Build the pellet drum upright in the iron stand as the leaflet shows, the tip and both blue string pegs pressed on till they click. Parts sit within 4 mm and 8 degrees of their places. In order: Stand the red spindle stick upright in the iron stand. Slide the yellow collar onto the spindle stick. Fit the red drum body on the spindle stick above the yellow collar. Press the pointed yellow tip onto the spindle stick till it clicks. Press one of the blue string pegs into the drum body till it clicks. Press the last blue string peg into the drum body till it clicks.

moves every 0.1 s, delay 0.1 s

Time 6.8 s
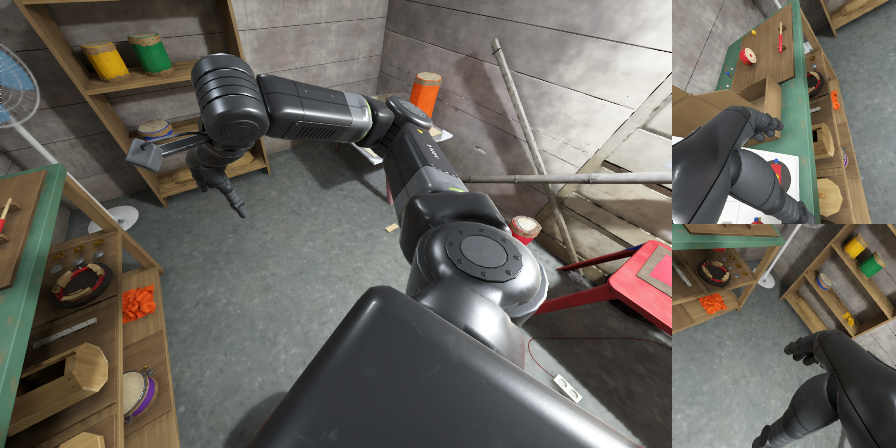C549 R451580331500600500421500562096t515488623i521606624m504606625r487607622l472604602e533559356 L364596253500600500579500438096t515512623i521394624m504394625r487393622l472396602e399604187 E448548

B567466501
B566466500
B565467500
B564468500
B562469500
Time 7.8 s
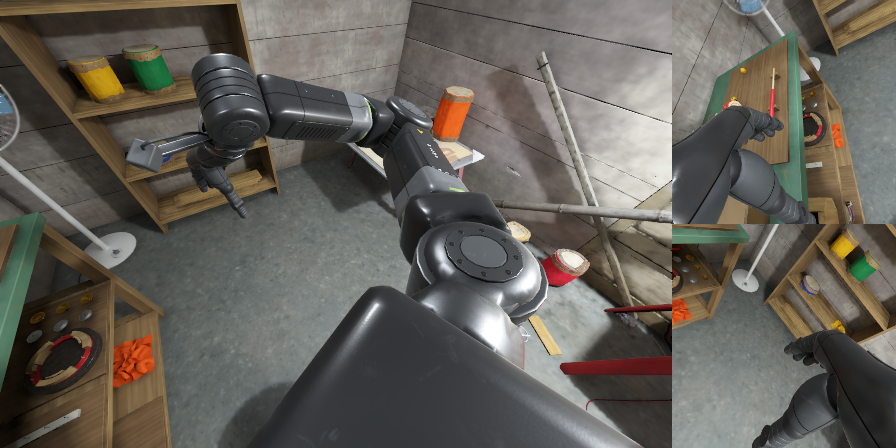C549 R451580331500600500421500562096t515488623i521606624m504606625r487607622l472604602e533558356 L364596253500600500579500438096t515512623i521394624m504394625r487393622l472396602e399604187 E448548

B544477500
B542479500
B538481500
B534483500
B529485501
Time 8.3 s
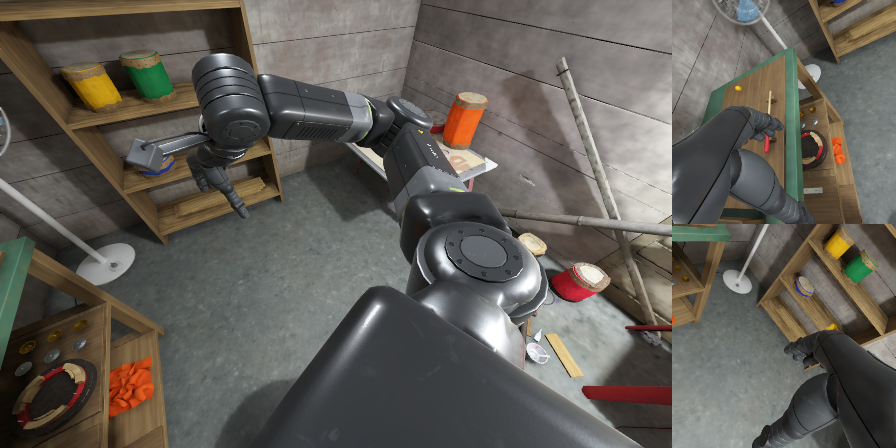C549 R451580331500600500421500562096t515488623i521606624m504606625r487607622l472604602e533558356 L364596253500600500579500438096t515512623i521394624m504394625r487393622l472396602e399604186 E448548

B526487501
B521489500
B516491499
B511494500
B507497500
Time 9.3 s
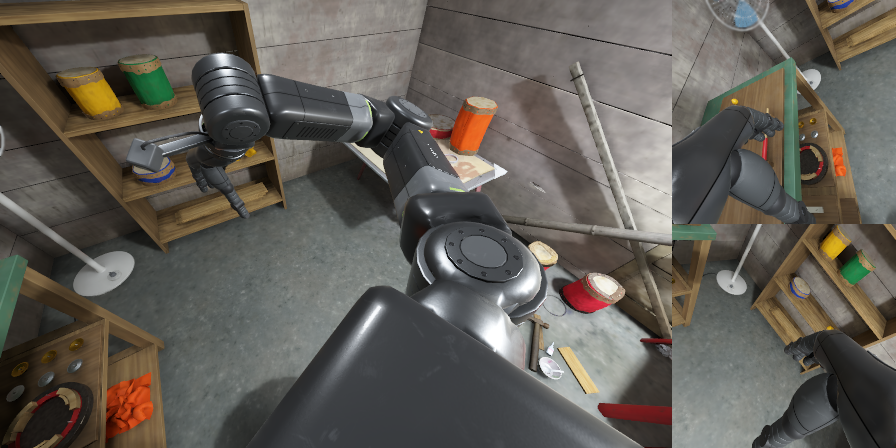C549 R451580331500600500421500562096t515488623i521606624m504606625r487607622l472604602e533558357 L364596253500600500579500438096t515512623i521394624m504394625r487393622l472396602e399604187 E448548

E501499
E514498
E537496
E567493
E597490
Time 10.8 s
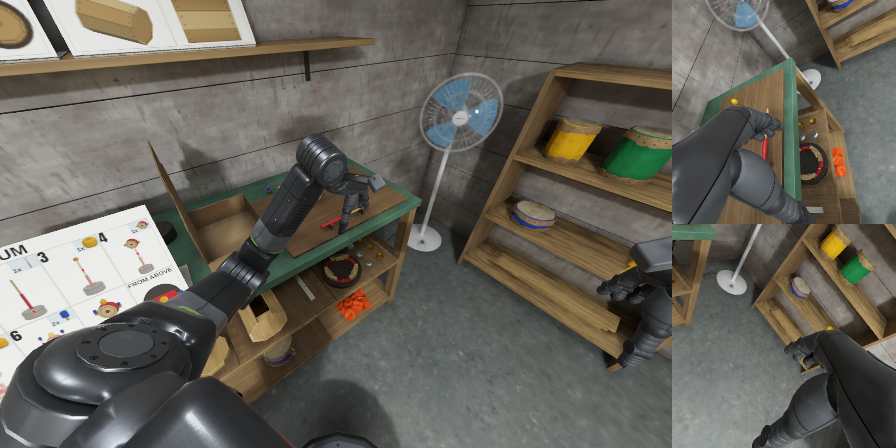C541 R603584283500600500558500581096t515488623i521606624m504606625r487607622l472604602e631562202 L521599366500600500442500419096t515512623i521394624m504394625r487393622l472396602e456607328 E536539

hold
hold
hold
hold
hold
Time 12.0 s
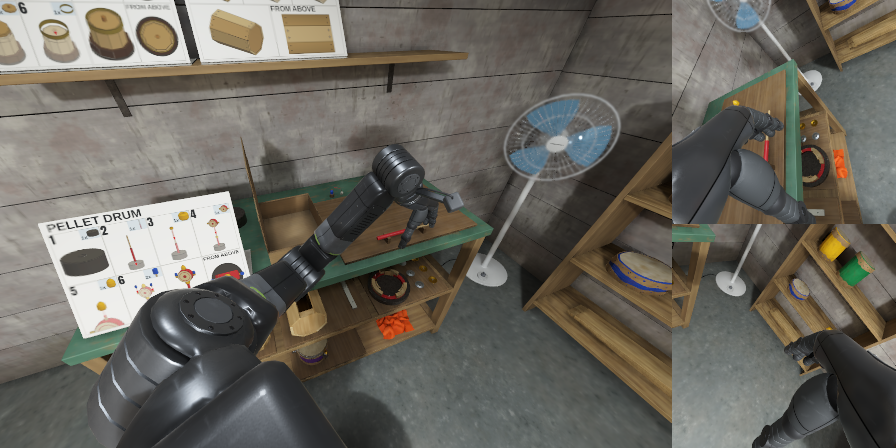C539 R613583261500600500574499567096t515488623i521606624m504606625r487607622l472604602e625563176 L550599359500600500426501433096t515512623i521394624m504394625r487393622l472396602e480608337 E548538

B553495504
B557495504
B556495503
B554495503
B548496503
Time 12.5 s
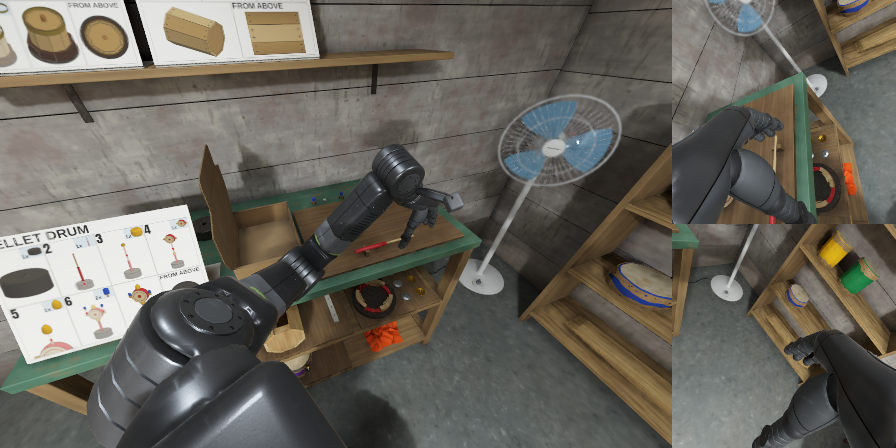C539 R612584260500600500574500567096t515488623i521606624m504606625r487607622l472604602e622563175 L550600359500600500426500433096t515512623i521394624m504394625r487393622l472396602e478608335 E548538

B539496503
B529497502
B516498501
hold
hold
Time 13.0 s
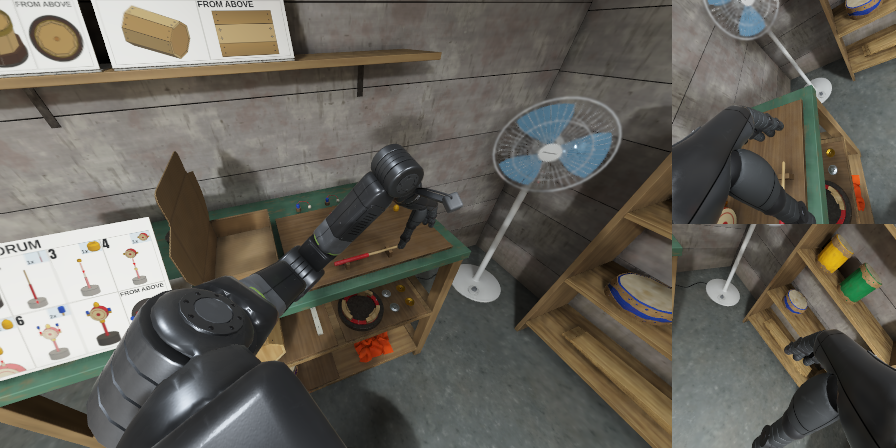C539 R611584260499600500574501567096t515488623i521606624m504606625r487607622l472604602e621562174 L549600358500600500426499433096t515512623i521394624m504394625r487393622l472396602e476607334 E548538

hold
hold
hold
hold
hold
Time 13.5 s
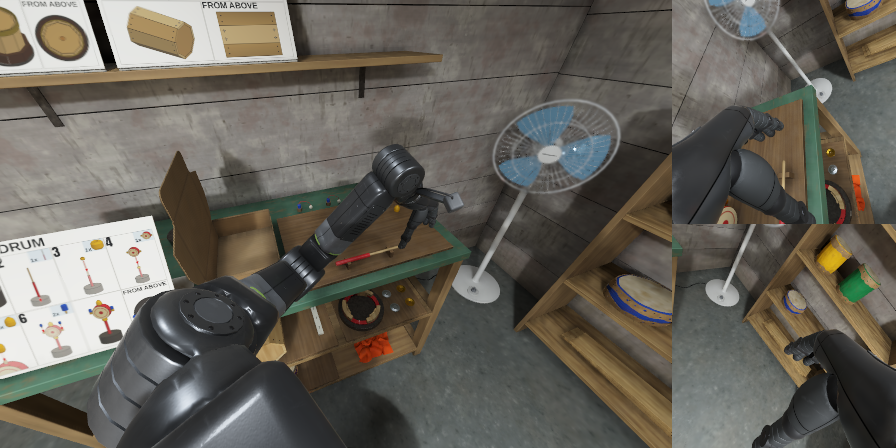C539 R612584260500600500574500567096t515488623i521606624m504606625r487607622l472604602e623563175 L550600359500600500426500433096t515512623i521394624m504394625r487393622l472396602e479608336 E548538

hold
hold
hold
hold
hold
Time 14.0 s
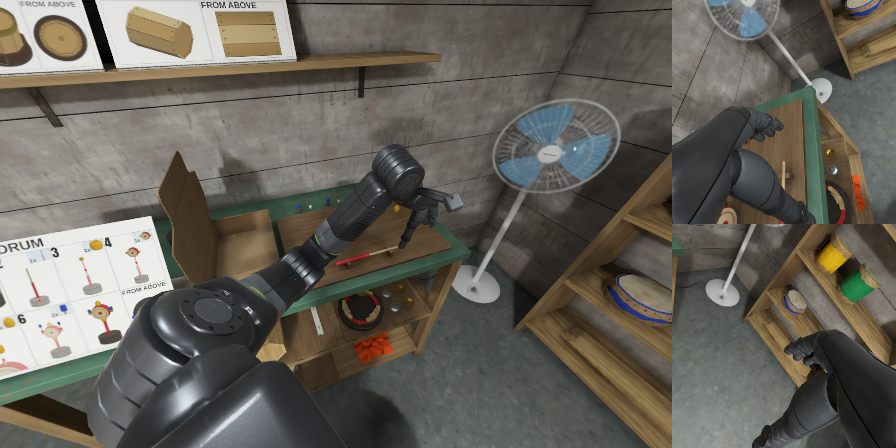C539 R612584260500600500574500567096t515488623i521606624m504606625r487607622l472604602e623563175 L550600359500600500426500433096t515512623i521394624m504394625r487393622l472396602e479608336 E548538

Li498500500m500512501r500507501l500501500
Li496500500m500543488r500533498l502518507
Li495500500m501559464r502562474l505549500
Lm502545454r502556453l507563475
Li498500500m502521465r503532451l505545455
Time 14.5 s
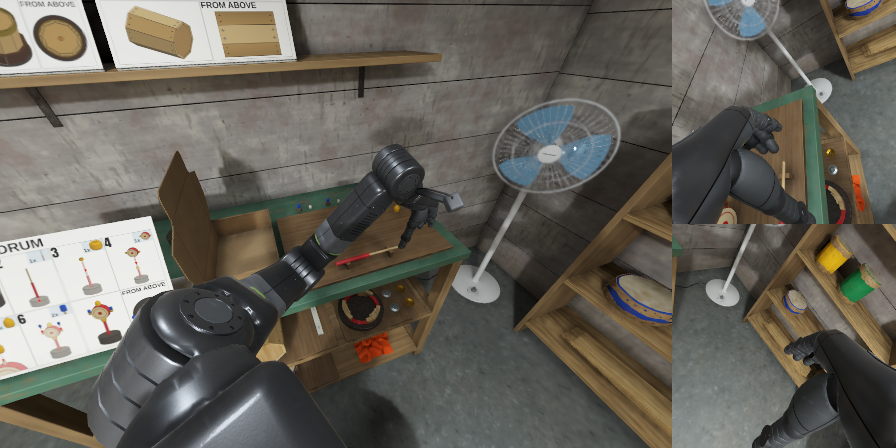C539 R612584260500600500574500567096t515488623i521606624m504606625r487607622l472604602e623563175 L550600359500600500426500433082t515512623i518394624m504436613r487429618l474416609e478608335 E548538

Ll503517458
Lm501502493r500501490l500501479
Lm500500495l501500496
Lr500500498l501500498
L501500498
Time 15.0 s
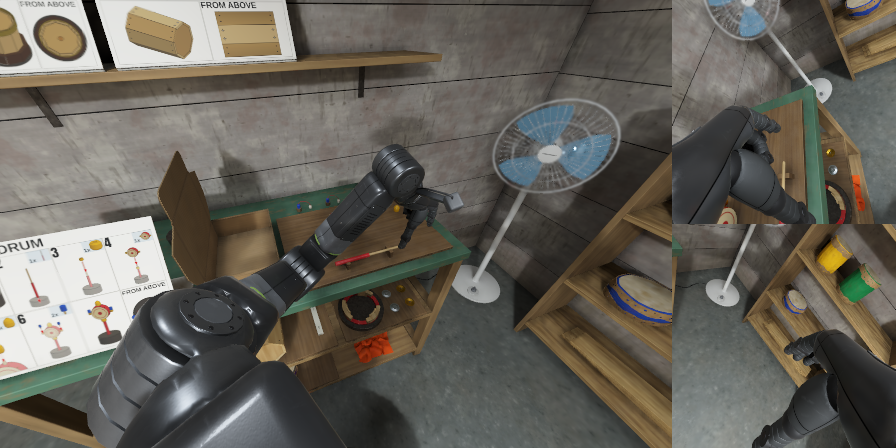C539 R612584260500600500574500567096t515488623i521606624m504606625r487607622l472604602e623563175 L550600359500600500426500433072t515512623i516395624m506457576r490461570l478462562e478608335 E548538

L504502496499502501500r500500498
L507504493498503503500r500500498e504496502
L510506491498504505500l500500499e506493504
L513508488498504506500r500499499e507492505
L515512485497505507500r500499499e510492504
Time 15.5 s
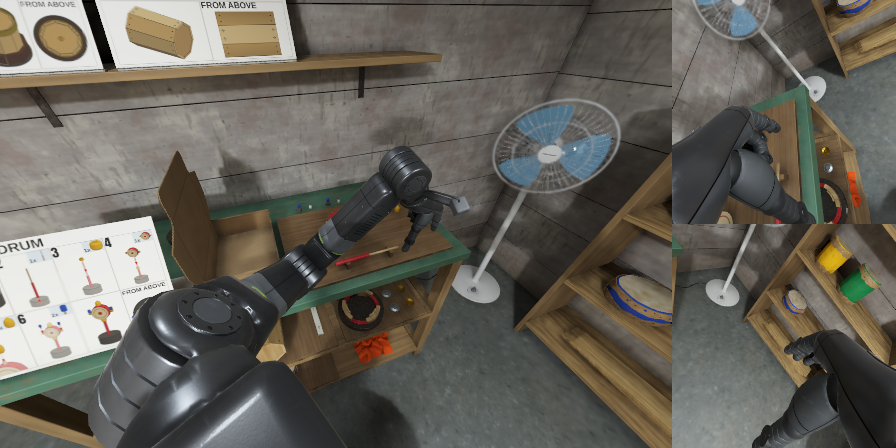C539 R612584260500600500574500567096t515488623i521606624m504606625r487607622l472604602e623563175 L552601357496600498424496436072t515512623i516395624m506456574r490461567l479461560e480606336 E548538

L516514483496506509500e511490505
L516517483496506510500e512488505
L516519482496506512500e513486505
L514520482497506513500e514484505
L511522482497505515500e515482506
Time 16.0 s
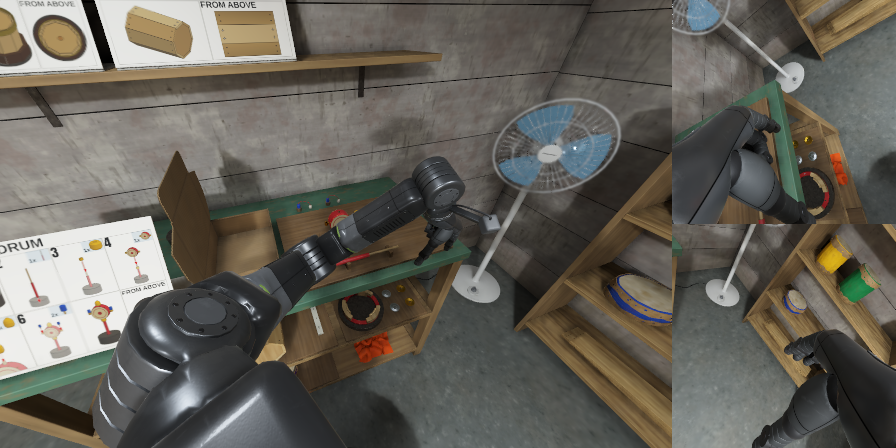C539 R612584260500600500574500567096t515488623i521606624m504606625r487607622l472604602e623562175 L560609349479598493420479444072t515512623i516395624m506456574r490460566l479461560e486601338 E548538

L508524485498504516500e515481506
L504524488499502518500e516480505
L499524493500501518500e516478505
L494523498502499519500e514477505
L490522504503497519500e514475505
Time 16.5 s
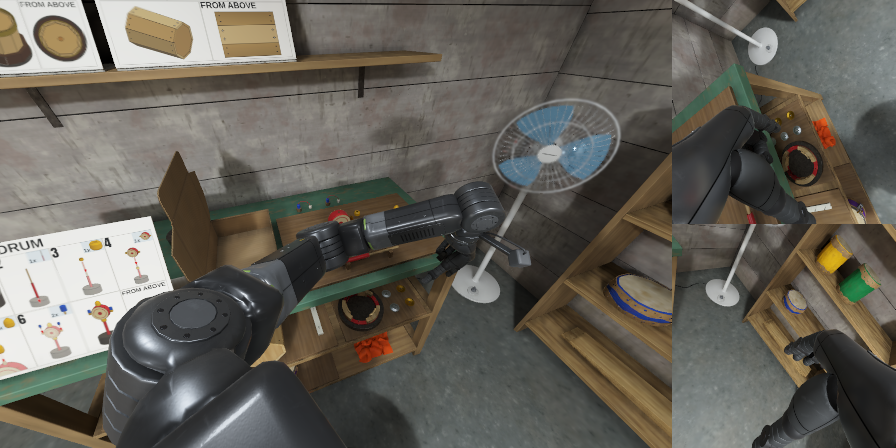C539 R612584260500600500574500567096t515488623i521606624m504606625r487607622l472604602e623562175 L562621342451587492427454449072t515512623i516395624m506456574r490460566l479461560e494591341 E548538

L486519510504495519500e514474504
L483515516506493519500e513475503
L479511521508491518500e512473503
L476508526509488517500e511473503
L474504530510485516500e509472502
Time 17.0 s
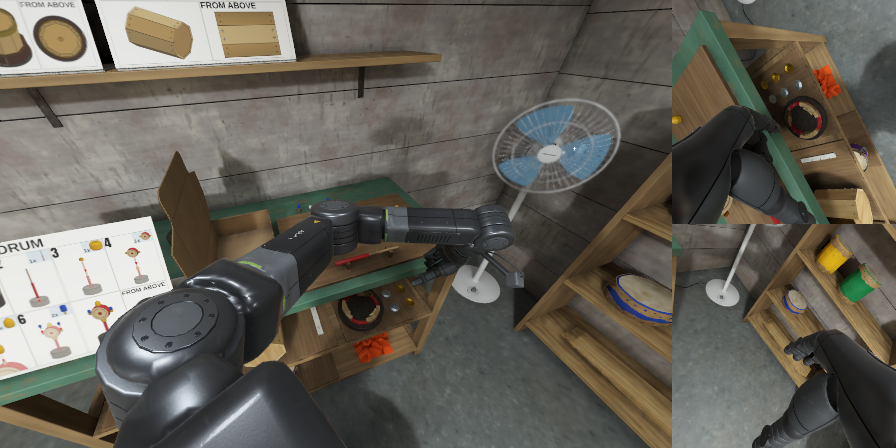C539 R612584260500600500574500567096t515488623i521606624m504606625r487607622l472604602e623563175 L554630348426566492451438439072t515512623i516395624m506456574r490460566l479461560e500579343 E548538

L473500531511484514500e509475501
L472497532513483512500e507477500
L472494532514481509500e506480500
L473492531515481507500e505482500
L474490530515481506500e505482499
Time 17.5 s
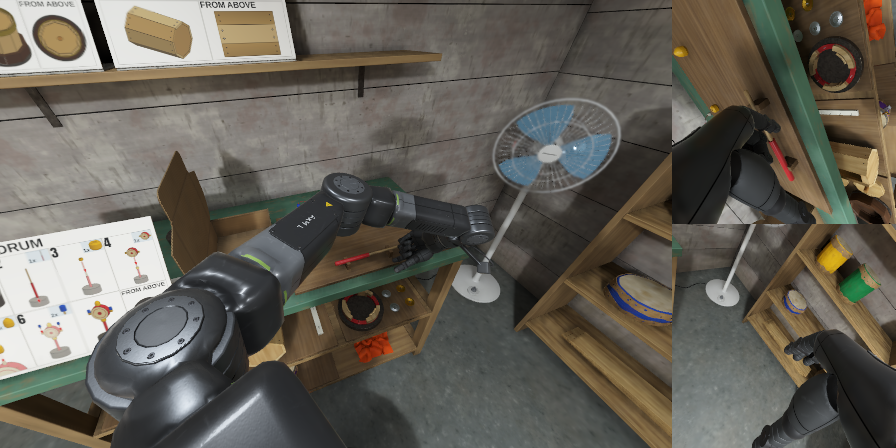C539 R612584260500600500574500567096t515488623i521606624m504606625r487607622l472604602e623562175 L541630363416551480486444418072t515512623i516395624m506456574r490460566l479461560e504566344 E548538

L476488529515482505500e505483498
L478486527515483504500e504486498
L480486525514485503500e503488498
L482486522513487502500e502488498
L484486519512489501500e502489499
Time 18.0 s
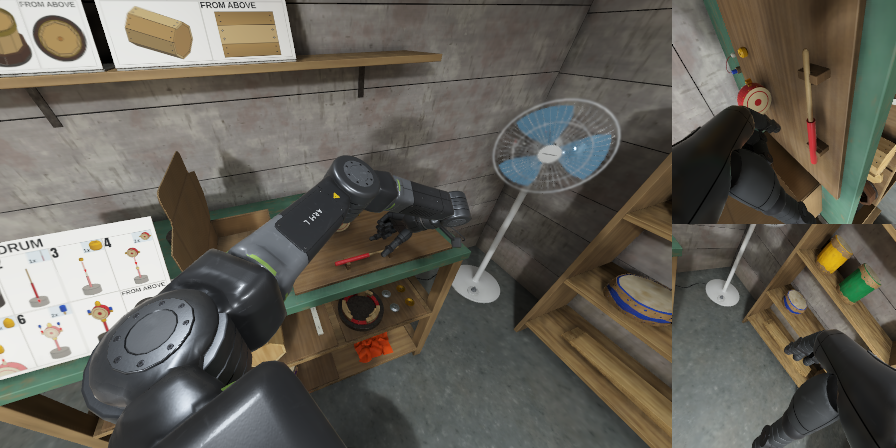C539 R612584260500600500574500567096t515488623i521606624m504606625r487607622l472604602e623562175 L530624376420550467517467407072t515512623i516395624m506456574r490460566l479461560e505559343 E548538

L487487515510491500500e501491500
L490489511507493500500e501495500
L493492508505495500500e501496499
L496495504503497500500
L498498501
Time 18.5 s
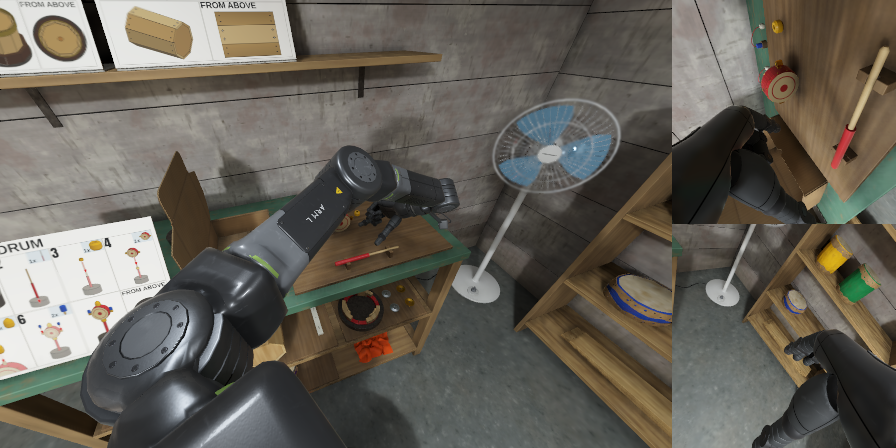C539 R612584260500600500574500567096t515488623i521606624m504606625r487607622l472604602e623562175 L524619384425555464531481407072t515512623i516395624m506456574r490460566l479461560e505555343 E548538

L499498500
hold
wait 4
L498498499
hold
hold
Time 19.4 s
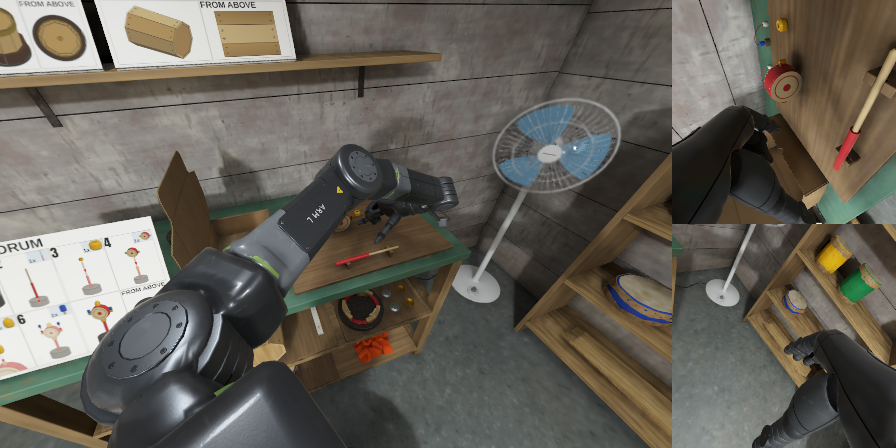C539 R612584260500600500574500567096t515488623i521606624m504606625r487607622l472604602e623562175 L524619384425555464532482407072t515512623i516395624m506456574r490460566l479461560e505554343 E548538

L499499499
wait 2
L499500499t500494501i499505501
L499502499t500489501i499511501
L499505499t500489501i500512501
L499507499t500487500i500513500
L499508499t500487500i500513500
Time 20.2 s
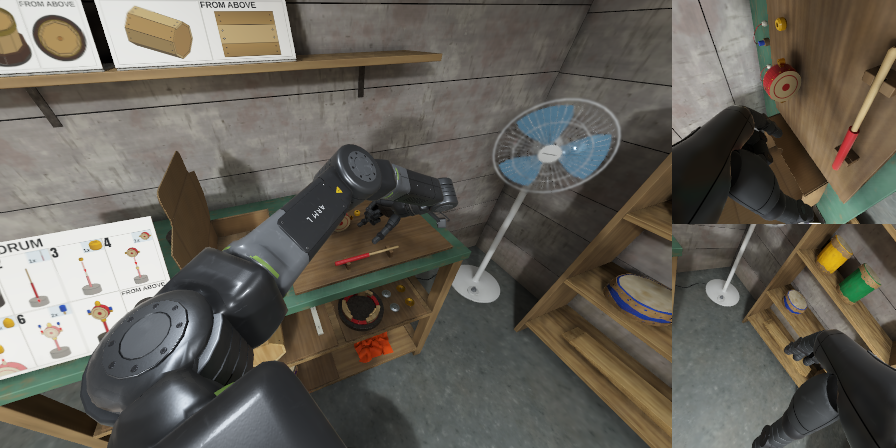C539 R612584260500600500574500567096t515488623i521606624m504606625r487607622l472604602e623562175 L524620384425555463532482407057t515503624i515405625m506456574r490460566l479461560e505555343 E548538

L499509499t500487500i500513500
L499511499t500486500i500513500
L500513499t500488500i500512500
L500513499t500490500i500505500
L499513499t500499500i500505500
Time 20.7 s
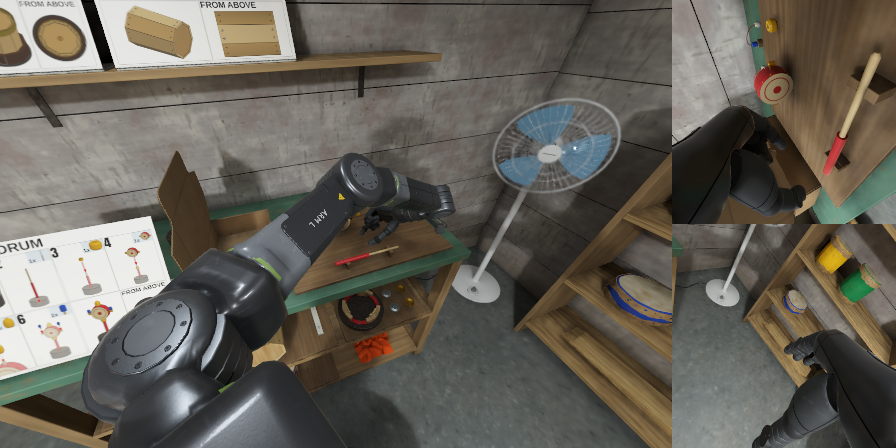C539 R612584260500600500574500567096t515488623i521606624m504606625r487607622l472604602e623562175 L524625384425555463532482407028t515483624i515425625m506456574r490460566l479461560e506558343 E548538

L499512499t500498500
L499512499
L499511499t500488498i501512498m500500498r500500498l500499498
L499510499501500500500t500499500i500501500m500501500r501500500l500499500
L499509499t501491498i501508498m500500499r500500499l500500499
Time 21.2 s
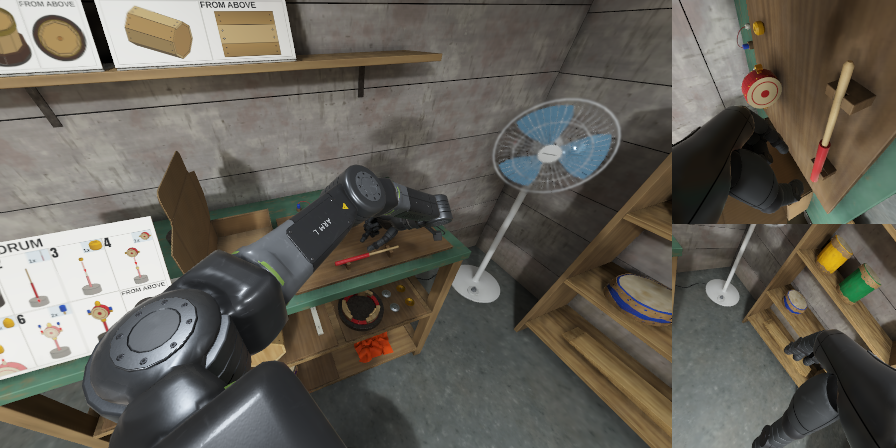C539 R612584260500600500574500567096t515488623i521606624m504606625r487607622l472604602e623562175 L524632384425555463532482407018t515477624i515431625m506456574r490460566l479461559e508563342 E548538

L499507500t500504501i499494501m500500501r500500501l500500501
L499506500
L499505499
L499504499
L499503499
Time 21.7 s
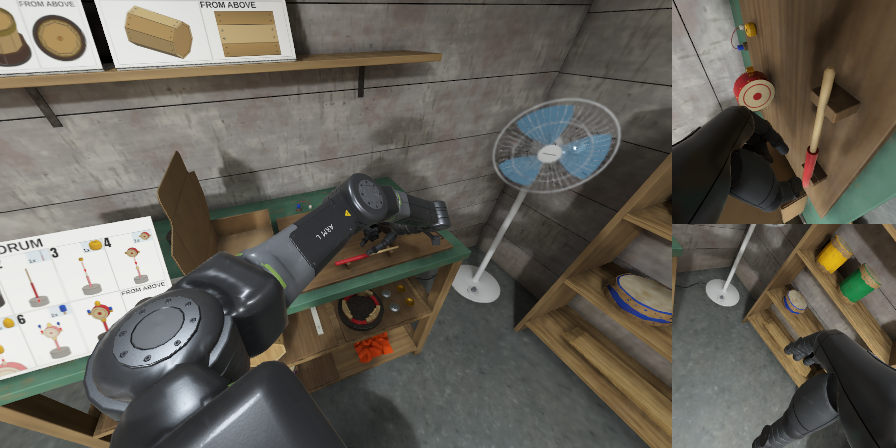C539 R612584260500600500574500567096t515488623i521606624m504606625r487607622l472604602e623562175 L524636384425555464532483407018t515476624i515430625m506457574r490460566l478461559e509567341 E548538

hold
hold
L499500500
hold
hold
